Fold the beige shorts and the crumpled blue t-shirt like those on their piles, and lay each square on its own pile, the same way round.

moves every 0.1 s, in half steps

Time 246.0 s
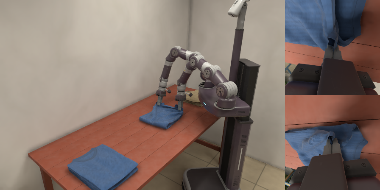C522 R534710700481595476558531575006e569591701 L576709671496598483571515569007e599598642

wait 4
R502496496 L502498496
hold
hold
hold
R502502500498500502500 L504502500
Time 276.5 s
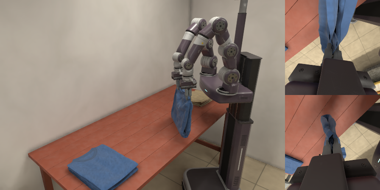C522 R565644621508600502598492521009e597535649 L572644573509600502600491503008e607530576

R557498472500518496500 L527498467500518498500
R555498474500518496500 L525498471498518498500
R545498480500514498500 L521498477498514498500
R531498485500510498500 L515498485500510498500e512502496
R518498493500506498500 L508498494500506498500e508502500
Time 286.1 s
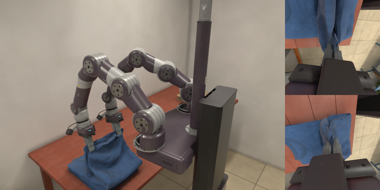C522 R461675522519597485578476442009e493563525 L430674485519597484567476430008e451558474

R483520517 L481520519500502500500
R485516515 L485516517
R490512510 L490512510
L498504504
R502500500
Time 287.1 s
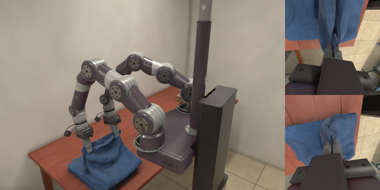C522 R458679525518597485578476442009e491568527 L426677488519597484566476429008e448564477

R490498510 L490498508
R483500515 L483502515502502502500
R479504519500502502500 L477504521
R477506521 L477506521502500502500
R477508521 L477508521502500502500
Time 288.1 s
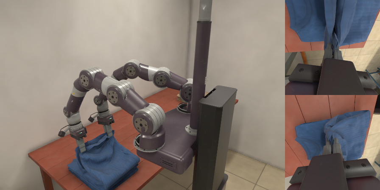C522 R446685534516598485578478441009e486580532 L414684498516598486566479428008e443575481

R485524515502500504500 L485524515502500504500
R487524515502500504500 L485524515
R487524515 L487524515502502502500
R487526513502502502500 L487526513502502502500
R487526513502502504500 L487526513502500504500
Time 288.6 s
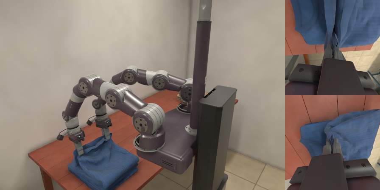C522 R441693538514598487578481440009e484588534 L409692502514598487566481427008e441584483

R489526512 L487526515504500504500
R489526512502500502500 L487524515
R489526512502500504500 L489526512502500502500
R488524510502502504500 L490526510502500504500
R492520508 L492522508
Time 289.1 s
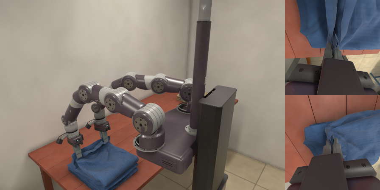C522 R438700542512599488578483440009e483598535 L405700505512599490567484427008e439593484

R496514506502500502500 L496514506
R500508504 L498506504
R502502500
hold
hold
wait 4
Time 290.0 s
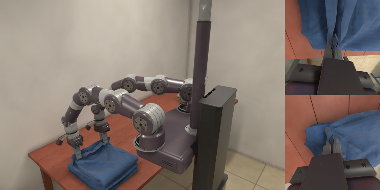C522 R437702542512599489578484440009e483601535 L404701506512599490567485427008e439595485

hold
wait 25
R500500502 L500502502500502502500
R498504504 L498506504
R496510506 L496510506
R494516506502500502500 L494516506502500502500
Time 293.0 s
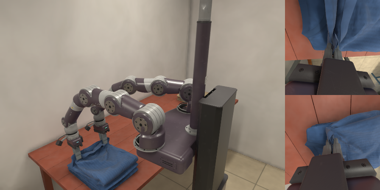C522 R436704543512599489578484440009e482603536 L403704507511599490566485427008e439598485

R492516506 L494518506
R494516506502502502500 L496518504502502502500
R494518506502502504500 L496518506502502502500
R496518504502500504500 L496518506
R498520504 L496520504502500502500
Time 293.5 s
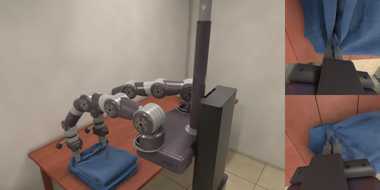C522 R434709545510599491578487439009e483610536 L401709509510599491566487426008e439605485

R498518504502500502500 L498520502502500504500
R500516502 L498516502
R502512502502500502500 L498512502
R504508502
R504506500
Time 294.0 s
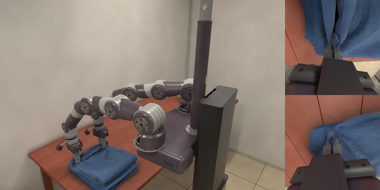C522 R433712545509599492578488439009e483614536 L401712509509599492566488426008e439609485

R504506500
hold
hold
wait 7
R504504500500500502517 L500504500502502502518
R498498504506500506500 L498496500506500508500
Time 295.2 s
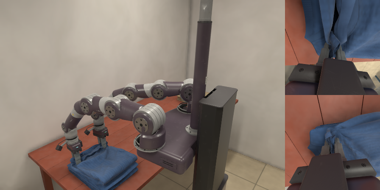C522 R433712545508599493578489439026e483614536 L400712509508599493566489426027e439609485

R496492506510500510500 L496488500510498512500
R498486502508500510500 L498484500508500510500
hold
hold
hold
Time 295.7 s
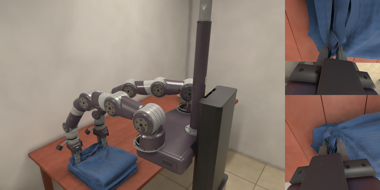C522 R432710546503600497579496439026e482608535 L400710510503600498567496426027e438602485

hold
R502498500
hold
hold
R500496502502500502500 L500496504502500502500
R494494506504500504500 L494494508504500506500
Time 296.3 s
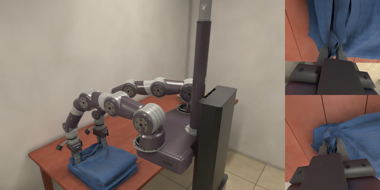C522 R432710546502600498579497439026e482608535 L399710510502600498567497426027e438602485

R488492510506500508500 L490494510508498508500
R485490515508498512500 L485492515510498510500
R483494517511498514500 L483494517510498512500
R481496517510498512500 L483498517508498512500
R481498517508498510500 L481498517508500512500
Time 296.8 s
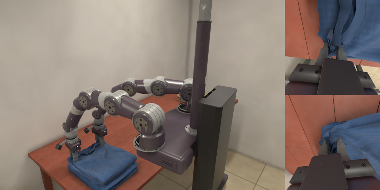C522 R427709550493600506579509440026e482606534 L395709514493600506568509427027e439601484

R479500519508500512500 L481498517508500510500
R481500519508500510500 L483498517508498510500
R481498519508498510500 L483498517508498510500
R481498519508500510500 L483498517508500510500
R483498517508500510500 L483498517508500510500
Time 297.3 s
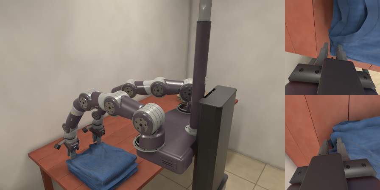C522 R420709556484598514578521441026e482609535 L389709519484598514567521429027e438602484

R481496517506500510500 L481498517506498508500
R481496517506498508500 L481496517506498508500
R481492517508498508500 L483492515506500510500
R483488515506500510500 L483486515506500510500
R487480513506500508500 L487480513506500508500
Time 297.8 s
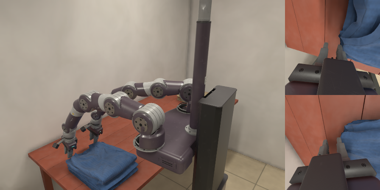C522 R414708560476595520577531444026e483611535 L383708523476595520565531431027e438604485

R494476508506500506500 L492476508506500506500
R498474504504500506500 L498474504504500504500
R500474502 L500472502502500504500
R502474502 L500472502
R504472502 L500472500
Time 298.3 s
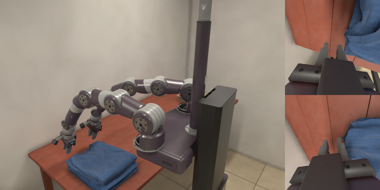C522 R413701562473594523576535445026e482605535 L381701525473593523564535432027e439598484

R502476500502500502500 L502476500
R502482500 L504482500502500500500
R502488500 L504490500
L502494500
R504498500
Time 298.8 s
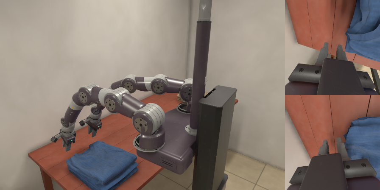C522 R412698562472593523575536445026e483601535 L381698525473593524564536432027e439595484

hold
R504498498500500500540 L502498500500500500540
R510486500500496498540 L508486496500496500540
R518470499500490496540 L516470489500490496540
R528450499498484492528 L525450485500482492538
